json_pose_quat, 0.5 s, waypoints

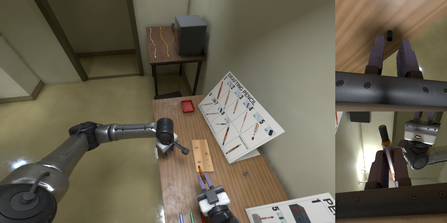R 408 42 176, 55 80 -25, -83 49 -26, 12. L 434 248 84, 1 -10 -99, -100 8 -1, 23. Base. Camera 216 51 751, 46 42 -78, 68 -74 0
{"right": {"position": [0.408, 0.042, 0.176], "rotation": [0.574, -0.459, 0.645, 0.210], "gripper": 0.012}, "left": {"position": [0.434, 0.248, 0.084], "rotation": [0.032, 0.678, -0.733, 0.039], "gripper": 0.023}, "base": [0.000, 0.000, 0.000]}

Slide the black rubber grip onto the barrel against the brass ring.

{"right": {"gripper": 0.000}, "left": {"position": [0.435, 0.253, 0.075], "rotation": [0.000, 0.679, -0.734, 0.003]}}
